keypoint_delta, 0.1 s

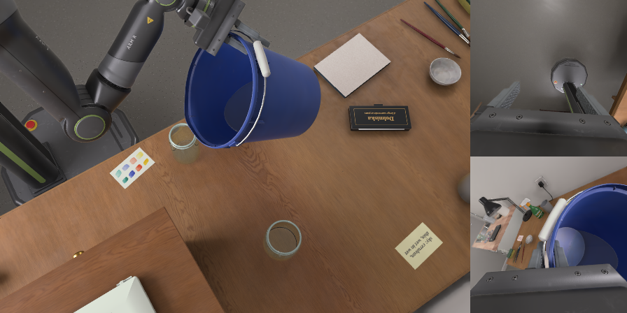R 58 727 520, 84 48 -25, -51 56 -65, 18. L -506 596 1056, 0 100 0, 53 0 -85, 110. Camera 1053, 1 93 37, 100 -1 0

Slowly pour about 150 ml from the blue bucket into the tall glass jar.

R497500500492508489509489511 L499500500501500500501500500
